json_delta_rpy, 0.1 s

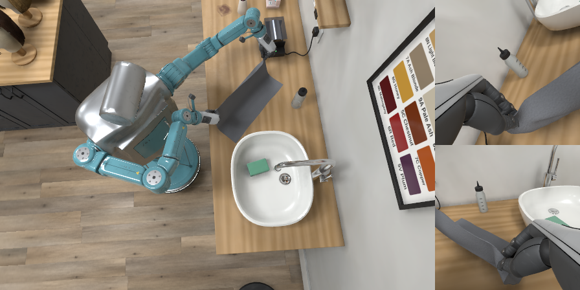R 271 284 1049, -30 58 -76, 95 29 -15, 0, tips 15 43 124, 21 50 126, 3 49 126. L 266 674 1057, -2 1 -100, -98 -18 2, 0, tips 14 -38 125, 22 -50 125, 4 -48 125. Camera 671 -85 2260, -22 20 -95, 75 66 -4

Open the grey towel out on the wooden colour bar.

{"right": {"position": {"x": -7.9, "y": 0.4, "z": -12.3}, "rotation": {"roll": 0.2, "pitch": 2.6, "yaw": -0.3}}, "left": {"position": {"x": -7.9, "y": 0.1, "z": -13.1}, "rotation": {"roll": -0.5, "pitch": 2.5, "yaw": 0.5}}}
